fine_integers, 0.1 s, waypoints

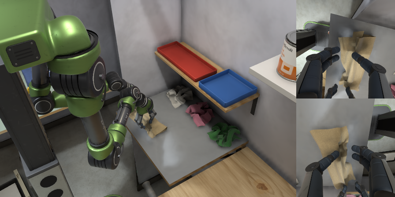R 404 54 960, -1 0 -100, -100 -6 1, 30, tips 0 -24 146, 12 23 146, -12 23 146. L 389 203 959, 0 0 -100, 99 11 0, 29, tips 0 24 145, 12 -22 147, -12 -23 147. Base. Camera -50 -884 1997, 35 68 -64, 86 -50 -7
40412,5373,95964,22808,-21581,-111,2977,0,-2407,14559,1152,2286,14623,-1152,2274,14642,38890,20250,95864,20936,23377,17,2921,0,2396,14529,1151,-2201,14673,-1152,-2269,14678,0,0,0

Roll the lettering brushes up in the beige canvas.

40405,5369,95904,22820,-21589,-8,2992,0,-2451,14625,1151,2373,14624,-1152,2359,14643,38883,20236,95862,20937,23379,6,2978,0,2459,14566,1152,-2237,14683,-1152,-2337,14629,9,-10,-2
